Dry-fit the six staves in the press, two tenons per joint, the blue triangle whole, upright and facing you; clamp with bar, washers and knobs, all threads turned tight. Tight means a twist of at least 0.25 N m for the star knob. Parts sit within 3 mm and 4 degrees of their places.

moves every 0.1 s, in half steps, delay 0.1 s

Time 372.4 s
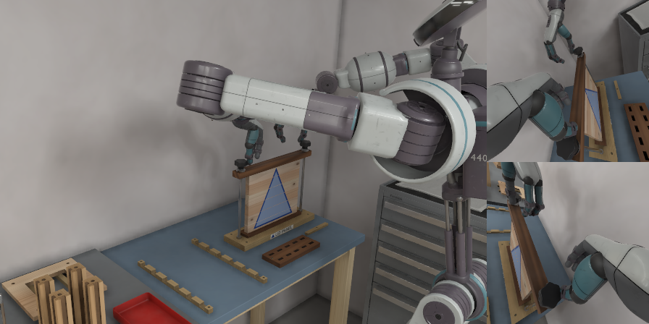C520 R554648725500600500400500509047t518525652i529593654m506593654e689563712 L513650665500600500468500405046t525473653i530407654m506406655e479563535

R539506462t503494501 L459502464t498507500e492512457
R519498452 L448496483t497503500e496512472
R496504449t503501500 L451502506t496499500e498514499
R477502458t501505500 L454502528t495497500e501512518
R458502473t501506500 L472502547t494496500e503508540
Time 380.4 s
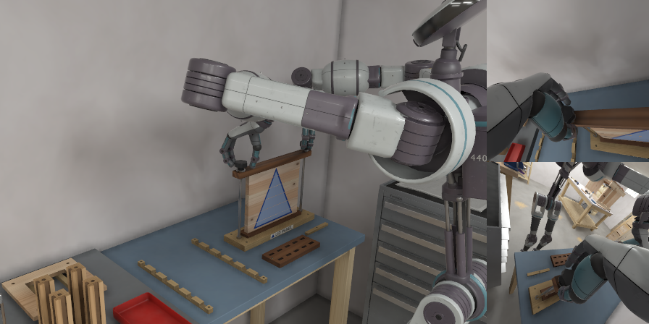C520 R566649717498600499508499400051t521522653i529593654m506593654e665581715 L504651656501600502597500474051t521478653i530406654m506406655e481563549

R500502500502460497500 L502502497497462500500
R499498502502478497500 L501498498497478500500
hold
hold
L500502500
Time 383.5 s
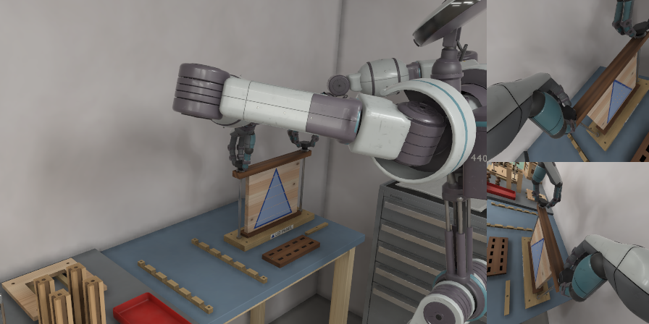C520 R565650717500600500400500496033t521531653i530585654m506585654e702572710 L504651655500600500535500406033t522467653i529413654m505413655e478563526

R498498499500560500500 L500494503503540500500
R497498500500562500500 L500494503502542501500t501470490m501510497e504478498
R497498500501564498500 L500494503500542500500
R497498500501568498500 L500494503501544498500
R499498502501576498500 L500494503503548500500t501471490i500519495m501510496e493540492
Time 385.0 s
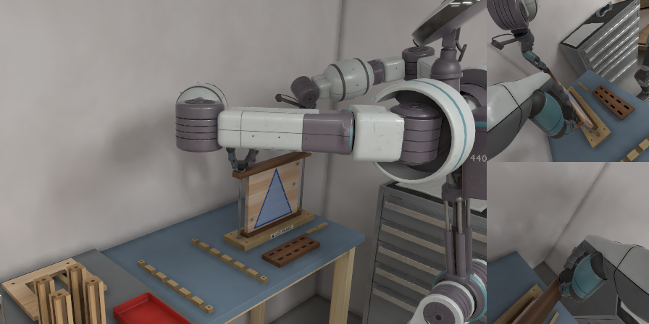C520 R564650718499600500547501588033t521531653i530584654m506585654e662571714 L503651654500600500415500447033t522468653i530414655m506414655e477584534

L504496501498504499500t502469489i500520494
hold
hold
R500498503500496500500t504524493i499486496m500494498 L506494502500498500500t501476493i499515496m500508497
R499498502500488500500t501508498i500495499m500498499 L508494503500492500500t500492498i500505499m500503499
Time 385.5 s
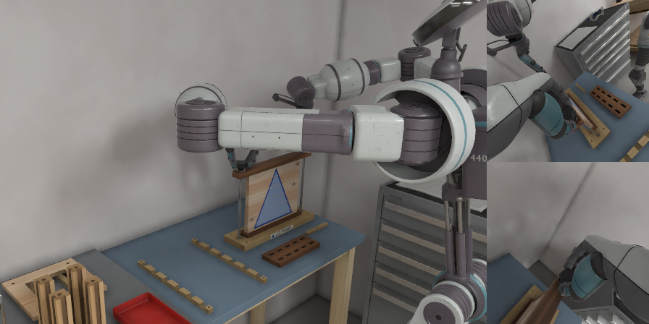C520 R564650718500600500554500584033t522531653i530584654m506585654e660571714 L503651654500600500413500451033t521468653i530414654m506414655e477585535

R499498502500460500500t500499500i501500500m500501500 L506494502500480500500t501500500i500499500m500499500
R497498500500430500500i501500500e562486501 L506496502501466498500t501500500e497484470
R500498497499412502500t501500500i500501500m500501500 L506496502501458498500t501499500i500498500m500499500
R502498497499404502500t501500500e600494497 L506496499500454500500t501498499i500498500m500498500
R505500496500402500500t500497500i500503500m500503500 L506498499500452500500t501500499i500496500m500496500
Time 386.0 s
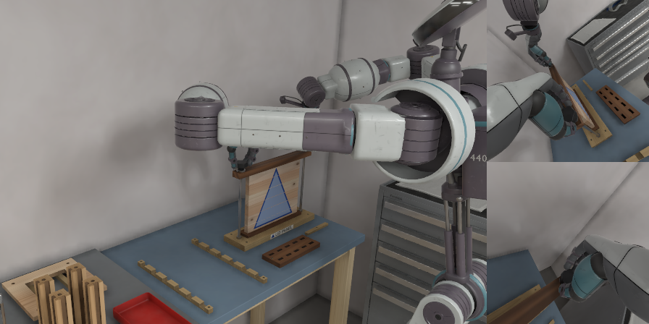C520 R563649718500600500513500599037t522529653i530585654m506586654e670569714 L504651655500600500426500433038t520472653i530413654m506413655e477582530

R504498498502402501500t499492500i500507500m500507500e606506489 L504498501501450498500t502505500i500493500m500493500e498472466
R506498499500404503500t498492500i500507500m500508501 L503498502503450500500t502506500
R504498501498404503500t498495500 L502498501502452501500t502505500i500497500m500497500
R503500500498412503500t499499500m500502500e569498484 L503500500500458500500t501502500
R502498501499422502500t500501500m500499500 L500498500501462498500
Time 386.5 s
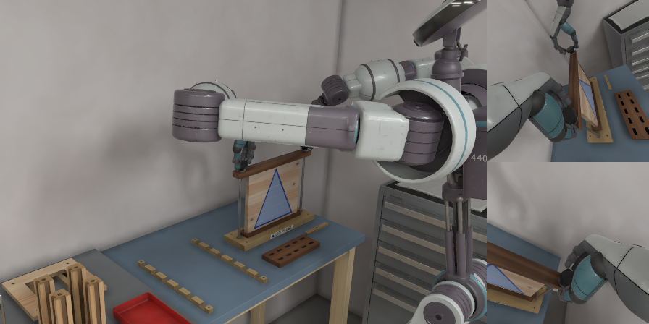C520 R564649717501600500433501574053t522521653i530593654m506595654e695571712 L504651655500600500461500408052t521478653i530406654m506406655e476575523

R500496500499430502500e532490491 L497498500501464498500t500499500
R500502500499434502500t500501500 L497502500500468500500e501476498
R502500501499438502500 L499500502500470500500
R503498502499440502500 L500496503502470501500
R503500502499440502500e493504502 L502500501500470500500
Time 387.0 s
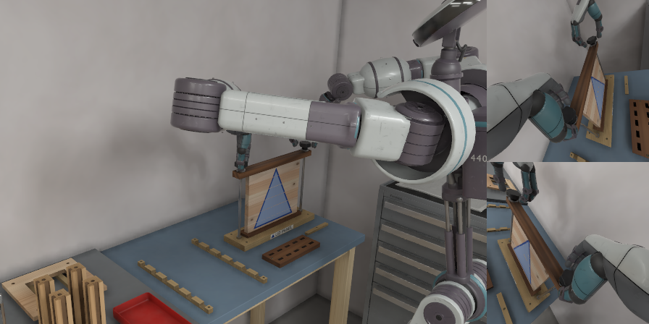C520 R564649717501600501402501520051t521522653i530594654m506594654e701569710 L504650655501600500492500400052t522478653i530406654m506406655e477569521

R502500501499440502500 L500500500500470500500
R499498502499438502500e477514508 L498498499500470500500
R500500500498434499500 L500500500500468500500
R502500501498430499500 L502500501500466500500e502496514
R502500501500422500500 L500500503499462502500
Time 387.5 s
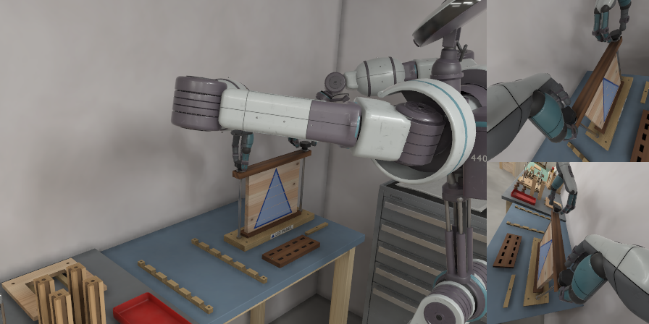C520 R565649717500600501406500465051t521522653i530594654m506594654e697573712 L504650655501600500520500402052t522478653i530406654m506406655e477569522

R502500501500414500500e428518513 L500498503499458502500
R502502501498406499500 L500502500500454500500
R499500502498404499500e399510512 L497500500500452500500
R499500502500402497500 L500502500500452500500
R500500500500402497500e395500504 L500500500500452500500
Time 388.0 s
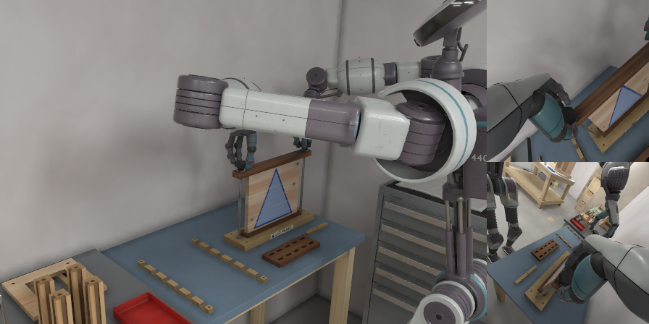C520 R565649717499600500458500409051t521522653i530594654m506594654e679578715 L504650656501600500556500417052t522478653i530406654m506406655e477569528

R500500500500406497500 L500500500499454502500e506496545
R500500500501416498500 L500498500499458502500
R499498502502430497500 L502496501499466502500
R502502501502452497500 L503504500498476499500
R500500500501472498500 L502502501500486500500
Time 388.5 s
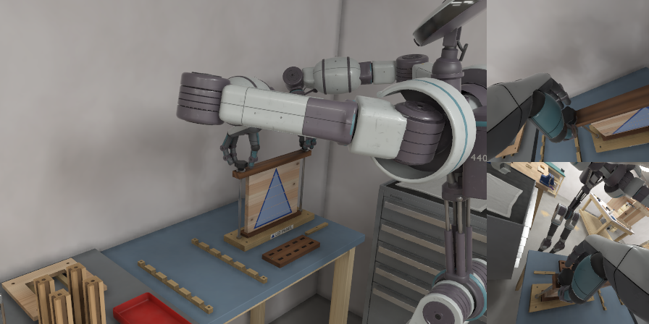C520 R565649718499600500534500406051t521522653i530594654m506594654e657578714 L504650656500600501583500445052t522478653i530406654m506406655e478569538

R500498500501486498500
hold
hold
hold
Rt500503500i500498500m500497500 Lt499498500i500502500m500503500
Rt500506500i500494500m500494500 Lt499494500i500506500m500507500
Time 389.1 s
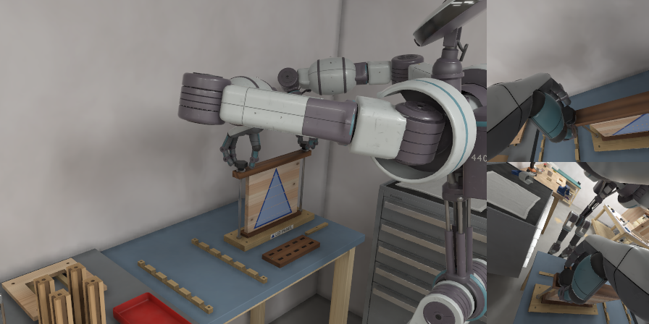C520 R565649718500600500546500411051t521522653i530594654m506594654e654578714 L504650656500600501587501450052t522478653i530406654m506406655e479570540

Rt500509500i500491500m500491500 Lt500491500i500509500m500510500
Rt500510500i500490500m500495500 Lt500490500i500510500m500505500
Rt500504500i500495500m500495500 Lt500501500i500501500m500501500
Ri500499500m500498500 L501500498t500494499i499505499m500503499
Rt501514496i500491497m500494498 Lt502482495i499512496m500507497
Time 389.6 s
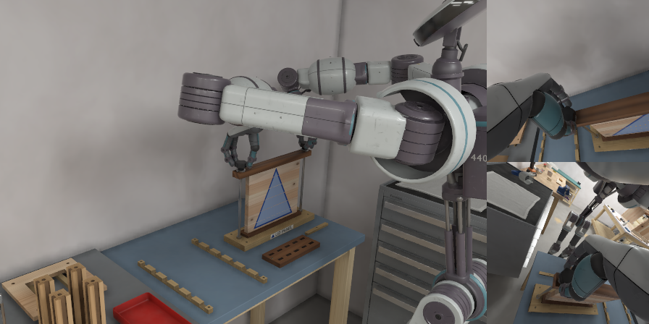C520 R565649718500600500546500411036t522529654i530585655m506586655e654578714 L504650656500600501587501450037t521470653i530413655m506413655e479570540

Rt502526492i500484495m500491496 Lt503471491i499520494m501511496
R500500500500516500500t503532490i499480494m501489496e510494503 L501500498500502500500
R501498498500550500500 L501498498500510500500t503472491i500522494m501513496e499492492
R504498498500582500500t503531490i499480494m501489497 L501498498500516500500
R504498498499594502500e589504504 L501498498499520502500
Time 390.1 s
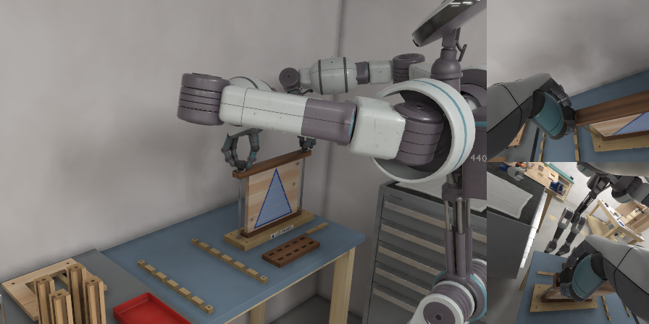C520 R565650718501600501532500405033t521531653i530584654m506584654e657577714 L504651656500600501585500447033t522467652i530414654m506414654e478569539

R501498498499596502500 L501498498500520500500t501472491
R500498497499596502500e601498498 L501498498500520500500
R500498497499598502500 L501498498500520500500
R500498497499598502500t505530491m501490497e601488488 L501498498500520500500
R498498499500594503500 L501498498500520500500
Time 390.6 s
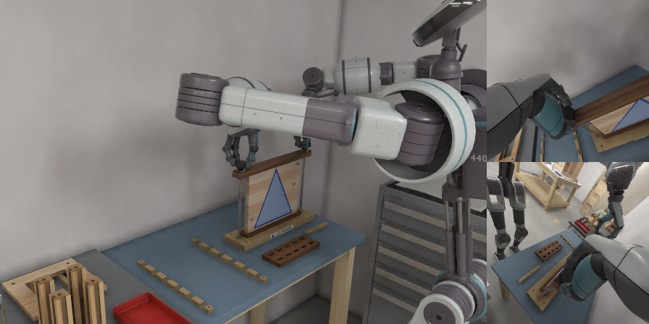C520 R565650718502600500449501414032t520531653i530583654m506584654e680577715 L504651656500600500574500433032t523467652i531414654m506415654e478569535

R498498499500586503500t505529492i499482495e576478485 L501498498500518500500
R498498499500580503500t504528492m500491497 L500500500500516500500
R498498499500570503500t504527492i499483495 L498498499500516500500
R498498499500562503500t504526492e533472490 L498498499500514500500t500474492i498517495
R498498499502560501500t504525493i499484495m501492497 L498498499501512498500t499474492i498516495m501511497
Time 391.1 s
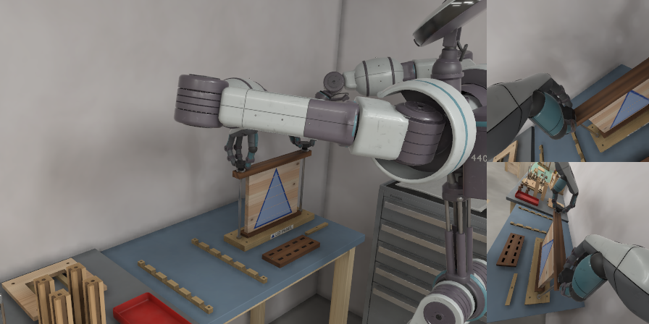C520 R565650717501600500404501473032t521531653i530584654m505584654e698572711 L504651656500600500563500422030t524467652i531417654m506415654e477569531

R497498498502558501500t504526493 L498498499501512498500t499473491i498517494
R497498498500558500500i499483495 L498498499500512500500e500492490
R498498499500558500500t504527492e501496498 L498498499500512500500i499517495
R498498499500560500500 L498498499500512500500
R498500499500564500500 L498498499500514500500t498474491i499516495
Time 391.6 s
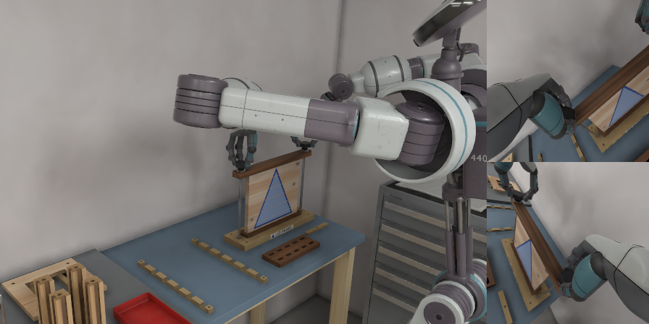C520 R565650718501600500403501526032t521531653i530583654m505584654e701567710 L504651656500600500554500416030t524467652i530417654m506416654e477569528

R497498500500568500500t505528492i499482495m501491497 L498500499500514500500
R497498500501576498500e457494510 L498500499500516500500t497475492
R496500502501588498500t506529491 L498498499500518500500
R496500502501596498500e414488515 L497498498501520498500
R498500503501598498500t505528492 L497498498501520498500
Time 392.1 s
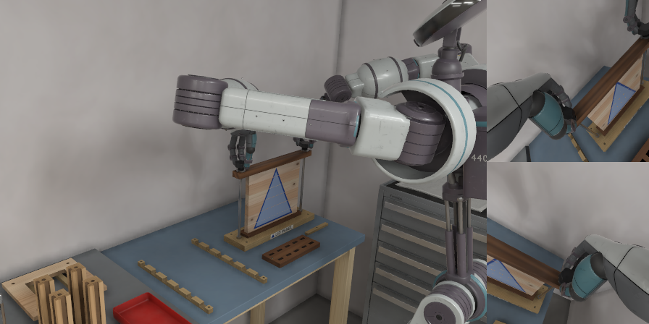C520 R564650718499600499439501580032t521531653i530583654m505584654e693567712 L505651656500600500542500409030t524467652i530417654m506415654e477569526

R498500503501596496500e393486510 L497498500500520500500t497476493i500515496
R498500503499596494500 L497498500500520500500
R498500503501592496500t505527492i499484495m501493498e396496502 L497498500500520500500
R500500503501584496500 L497500500500518500500i499513496m501509496
R500500503499566494500t506526493i499485496 L497498500500514500500t496478493i499512496
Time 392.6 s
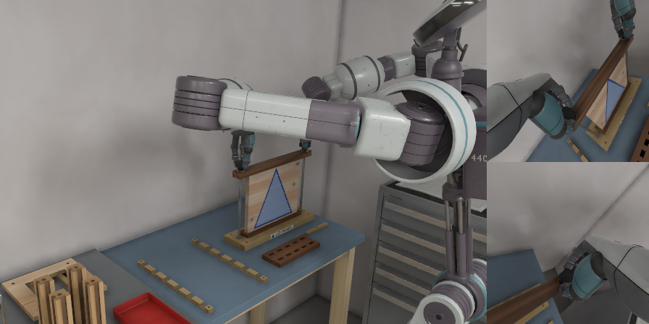C520 R564650718498600500521501598032t520530653i530583654m506583654e669565714 L505650656500600500525500403030t523467653i531418654m506416655e477569523

R500500503498544496500t506525493 L497498500500510500500m501509497
R500500503500524497500
R500500503500510497500i499486496e484496498 Lt496475492i498514496m501510497
Lt496474491
hold
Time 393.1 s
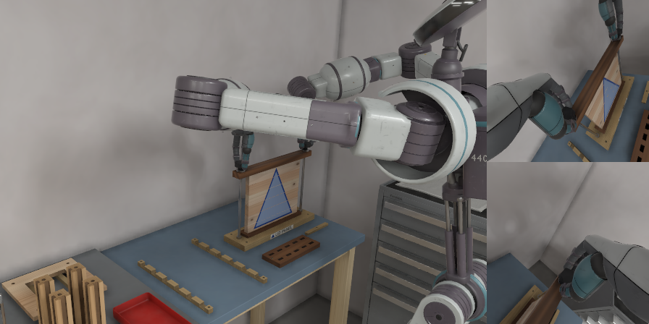C520 R564649718499600500553500585033t520530653i530583654m506583654e659567713 L505651655500600500518500402030t523467652i531418654m506415654e477569522

Li499515496
R499500502t503513497i499493498m500497499 L496500502500498500500t498487497i500508498m500506498
R497498500498496499500t499500500i500499500m500499500 L496500502500496500500t500501500i500501500m500501500
R497498500500474500500t500499500i500501500m500501500 L498500503500488500500i500499500m500499500e501494506
R496498499500440500500 L499502502500478500500
R497498498500414500500t501500500i500501500m501501500e579492502 L500502500500470500500t500499500i500498500m500498500
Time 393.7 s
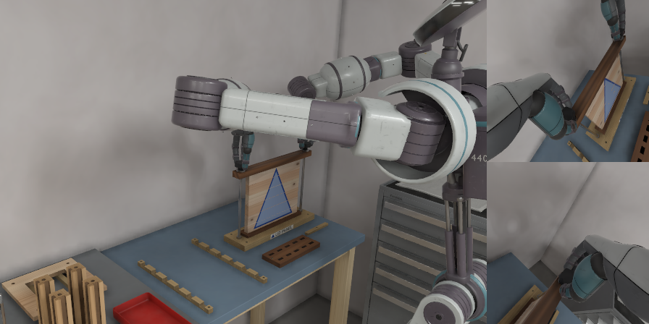C520 R564649718500600500547500588036t519528653i530584655m505584655e660566713 L505650656500600500522500402033t523470653i531417654m506415655e477568523

R500500497500402500500t500499500i500501500m500500499 L500502500500464500500t500499500
R501500496499398502500t500495500i500504500m500504500e608502496 L497500500500460500500t500504500i499495500m500495500
R502500497499396502500t501492500i500508500m500508500 L497500500500460500500t500508500i499490500m500492500
R501498498499400502500e607512488 L500500500500462500500t499509500i498490500m500492499e503496530
R504498498500406503500t501497500 L502500501500464500500t499505500i499495500m500497499
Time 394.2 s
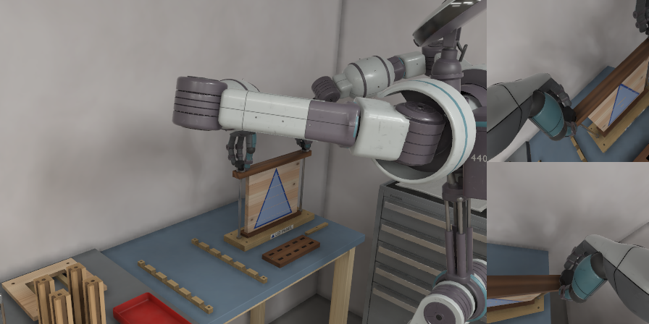C520 R563649718501600500465500594045t521523653i530589655m506589654e684565713 L504651656501600501552500414043t523474653i530411654m506409655e477570527

R503498500499412504500t500501500e574508485 L500498503499466502500t499501500
R503502500498422503500e550492487 L502502501497472500500i501502500m500501500
R500498500499430502500 L499500502499476502500
R500498500499436502500 L497498500500476500500
R503502500499440502500 L500502500500476500500
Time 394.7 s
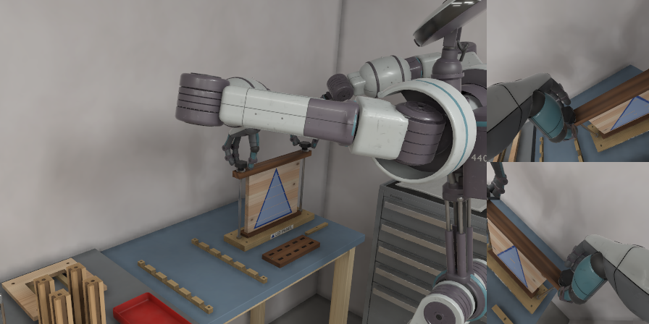C520 R564649717501600501410500544051t521522653i530593655m506593654e699565710 L504650656500600501574500432051t522478653i530406654m506406654e478569534

R502500501499442502500 L500500500500478500500
R500498503499444502500 L502498501499480502500
R502500501497442500500e494542505 L502500501499478502500e505492526
R502500501498438499500 L500500500500476500500
R503502502498434499500 L499500502498476499500
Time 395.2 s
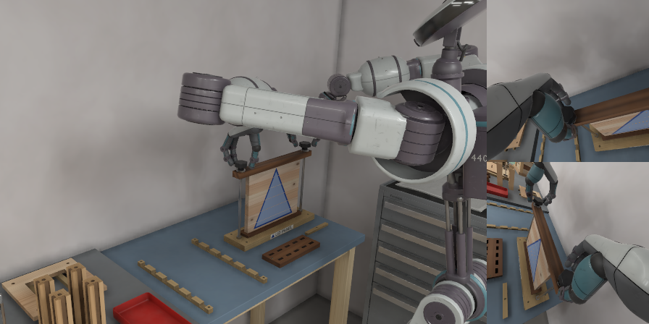C520 R564649717500600501400500492051t521522653i530593655m506593654e700570710 L504651656500600501586501449051t521478653i530407654m506406654e479569540

R500500500498430499500 L499500502498474499500
R500500500498422499500 L500502500500470500500
R500500500498416499500e432520514 L498502499500468500500
R500500500498416499500 L500500500499468502500e508496536
R500500500498422499500 L499498502499472502500
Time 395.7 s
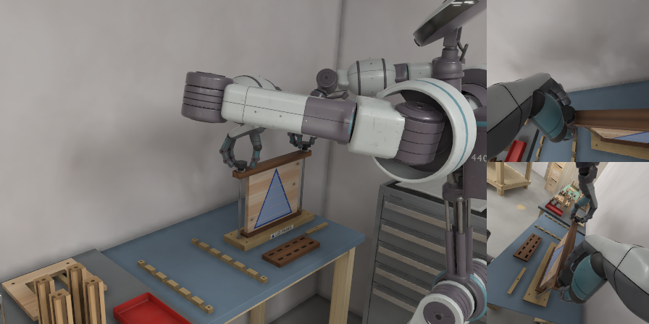C520 R565649717500600501427500432051t521522653i530593655m506593654e689578713 L504651656500600501596500473051t521478653i530407654m506406654e480570547

R500500500498442499500 L499498502499480502500
R501500498500464497500 L500500500498486499500
R501500498500484497500
hold
L501500498
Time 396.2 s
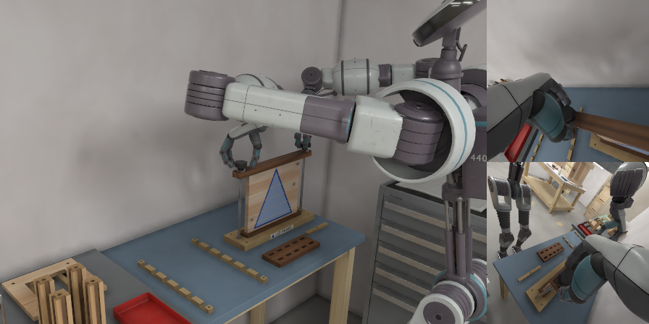C520 R565649717500600500464500407051t521522653i530593655m506593654e677580715 L504651656500600500599500489051t521478653i530407654m506406654e481570552

hold
R500500500t500502500i500498500m500498500 Lt500499500i500501500m500501500
Rt500506500i500494500m500495500 Lt500495500i500504500m500505500
Rt500509500i500491500m500492500 Lt500492500i500508500m500508500
Rt500510500i500495500m500495500 Lt500490500i500510500m500510500
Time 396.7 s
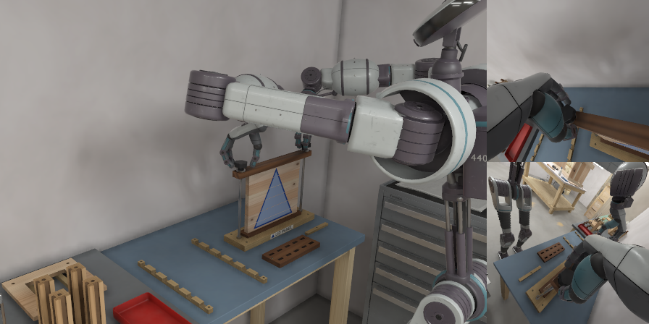C520 R565649717500600500464500407047t521524653i530591655m506591654e676580715 L504651656500600500599500489049t522477653i530408654m506407654e481570552

Rt500499500i500495500m500495500 Lt500499500i499501500m500499500
Rt500500499i500499500m500499500 Lt501493498i499505498m500501499
Rt501512497i499492498m500497499 Lt502482495i499512497m500504498
Rt502526494i499485496m500494498 Lt502473492i500519495m500508497
R500500500500506500500t503534490i499480494m500490497 L500498500500502500500t502477493
R501500498500538500500t503532490e541490496 L500498500500512500500t502474492i500522494m501512497
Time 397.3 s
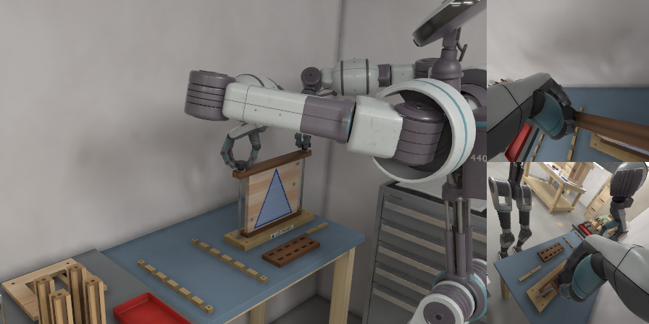C520 R565649717500600500463500407034t521530653i530584654m506585654e676580715 L504651656500600500599500489034t522466652i530412654m506412654e481570552

R502502497500576500500t504532490i500479494m501489497 L498496499502522501500
R501502496500592500500m501491497e592484487 L500496500502528501500t502473492
R500502497499592502500 L500496500500528500500
R500502497500584503500t508530491i498481494 L500496500500526500500
R500502497500574503500t509528492i498483495m500492497e552476487 L500496500500524500500
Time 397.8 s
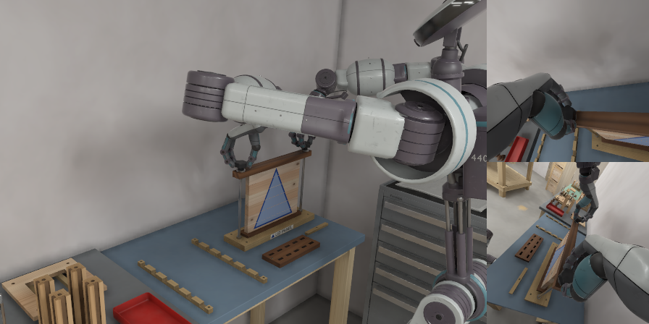C520 R565650717501600500417501444032t517531653i531582654m506584654e692577713 L503651656500600500596500472033t522467652i530413654m506413654e480570547

R497502498500568503500t509526493i498484495 L500496500502522501500
R497502498499564502500t510525494i499485496m501493498 L500496500502520501500e497492480
R498502499500562500500t509524494m501494498 L500498500500518500500
R498502499500560500500 L500498500500518500500
R500504497502560501500t509523494i498486496e511516498 L500496500502518501500
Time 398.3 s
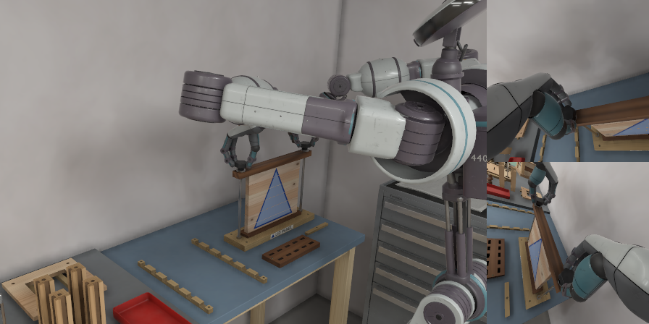C520 R565650717501600499400501502032t518531653i531583654m506584654e701571710 L504651656500600500589500454033t523467652i530413654m506414654e479569542

R498504499502564501500 L500496500502520501500
R498504499500568500500 L502496501502522501500
R498504499501574498500t510526493i499483495m500493497 L500496500501522498500
R498504499501582498500t510528492i499482494m500492497 L500496500501524498500e498494476
R497504500501588498500t510529492 L500496500502526501500
